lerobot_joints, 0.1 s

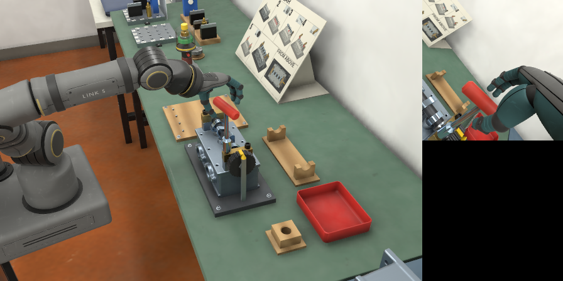R joints 123 47 111 106 -28 39 -18, 448 -210 267, 32 2 -95, 95 6 32, 46, tips 13 10 105, 20 69 105, 5 69 105. Torso joints 515. Base. Camera 54 -957 784, 35 73 -59, 89 -46 -4
{"j1.pos": 123.4, "j2.pos": 46.9, "j3.pos": 110.9, "j4.pos": 105.9, "j5.pos": -28.3, "j6.pos": 39.3, "j7.pos": -17.8, "grip.pos": 58, "thumb_x.pos": 12.5, "thumb_y.pos": 9.6, "thumb_z.pos": 104.9, "index_x.pos": 20.2, "index_y.pos": 68.7, "index_z.pos": 105.1, "middle_x.pos": 5.5, "middle_y.pos": 68.6, "middle_z.pos": 105.3, "t1.pos": 515.3, "forward.pos": 0.0, "left.pos": 0.0, "turn_left.pos": 0.0}

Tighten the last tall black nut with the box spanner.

{"j1.pos": 126.2, "j2.pos": 48.4, "j3.pos": 114.3, "j4.pos": 111.5, "j5.pos": -28.4, "j6.pos": 32.9, "j7.pos": -16.7, "grip.pos": 58, "thumb_x.pos": 12.5, "thumb_y.pos": 9.7, "thumb_z.pos": 105.0, "index_x.pos": 20.3, "index_y.pos": 68.7, "index_z.pos": 105.1, "middle_x.pos": 5.5, "middle_y.pos": 68.9, "middle_z.pos": 105.2, "t1.pos": 515.3, "forward.pos": 0.0, "left.pos": 0.0, "turn_left.pos": 0.0}
